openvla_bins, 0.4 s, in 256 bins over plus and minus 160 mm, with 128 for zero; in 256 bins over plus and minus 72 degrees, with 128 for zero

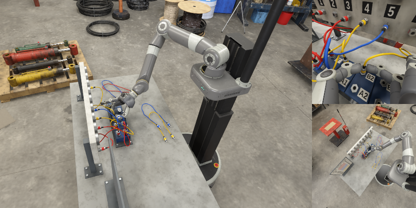R -277 75 1412, -66 74 -12, -69 -54 48, 10, tips 0 -18 158, 30 118 163, 0 15 160, -30 117 163. Base. Camera 1989, 8 -72 -69

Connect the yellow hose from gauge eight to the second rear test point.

125 128 125 128 128 128 0 128 143 121 128 121 134 128 105 116 128 121 133 128 128 128
